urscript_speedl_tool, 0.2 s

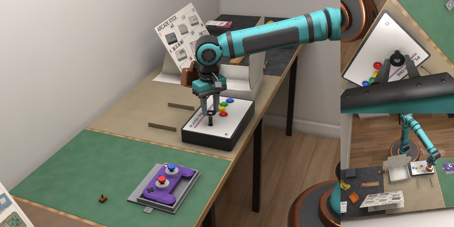R 83 713 1254, 0 100 0, -88 0 -47, 37. Base. Camera 1680, -4 49 87, 100 8 0

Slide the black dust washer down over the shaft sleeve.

speedl(in_tool([-0.001, 0.000, 0.006, 0.00, 0.00, 0.00]), a=5)
rq_move(183)
set_base([0.000, 0.000, 0.00])
